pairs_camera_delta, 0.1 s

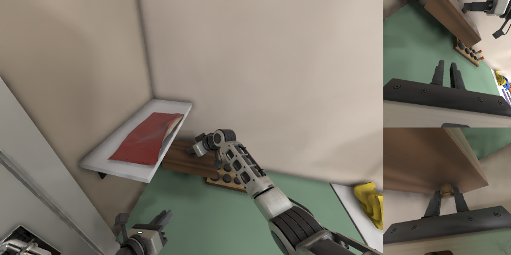R 4 97 665, -52 29 80, -69 41 -59, 29. L -86 295 495, 45 -15 88, 84 -27 -47, 15. Base. Head 0 34. Camera 615, 0 -83 -56

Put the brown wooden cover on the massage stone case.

R: position x=+22 y=-2 z=-6 rotation rx=+0.1 ry=-0.1 rz=+0.1 grip=-28 | L: position x=+0 y=+0 z=+0 rotation rx=-0.1 ry=+0.0 rz=+0.0 | head pan=+0.2 tilt=+0.0
